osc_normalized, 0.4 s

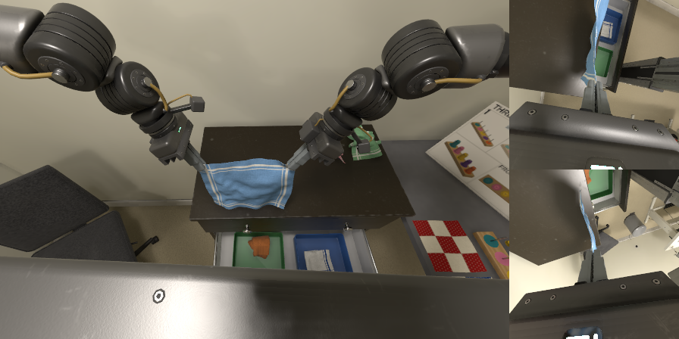R 400 -82 651, -14 49 -86, -99 -6 13, 2. L 385 149 654, -10 -39 -92, -99 -6 13, 2. Base. Camera 120 3 1051, 54 2 -84, 4 -100 0

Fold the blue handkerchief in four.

[-0.124, -0.011, -0.008, -0.005, 0.111, 0.012, 1.00, -0.125, -0.005, -0.014, -0.005, 0.110, 0.000, 1.00, 0.000, 0.000, 0.000]
